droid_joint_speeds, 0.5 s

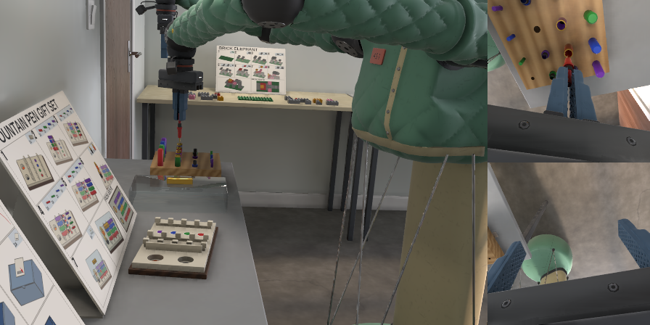R joints 126 93 -112 116 -86 103 -137, 551 -633 304, 0 0 -100, -34 -94 0, 110. L joints 97 3 -101 98 95 -79 136, 621 -264 166, 0 0 -100, 67 -74 0, 5. Torso joints 643. Camera 1089 1123 422, -42 -87 -25, -91 42 5

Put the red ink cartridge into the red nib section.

[0.00, 0.00, 0.00, 0.00, 0.00, 0.00, 0.00, 0.00, -0.04, -0.01, -0.03, -0.01, -0.04, 0.03, 0.00, 1.00, 0.000]
